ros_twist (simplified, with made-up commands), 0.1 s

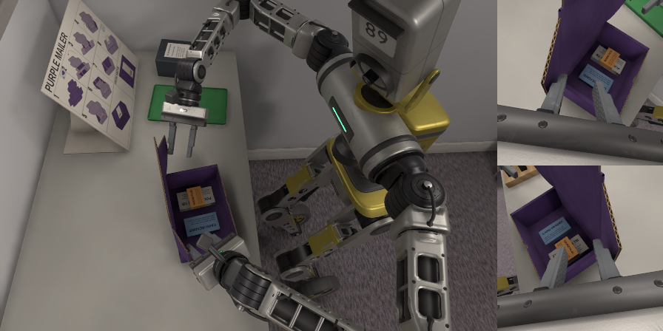R 469 -110 150, 31 70 -64, 91 -41 0, 38. L 468 147 151, 31 -70 -64, -91 -41 1, 38. Base. Camera 495 419 892, -21 -50 -84, -96 27 8

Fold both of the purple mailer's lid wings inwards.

right_twist: {linear: {x: 0.037, y: 0.006, z: -0.005}, angular: {x: 0.23, y: -0.09, z: 0.71}}
right_gripper: {position: 0.046}
left_twist: {linear: {x: 0.037, y: -0.016, z: -0.003}, angular: {x: -0.24, y: -0.09, z: -0.66}}
left_gripper: {position: 0.046}
cmd_vel: {linear: {x: 0.000, y: 0.000}, angular: {z: 0.00}}
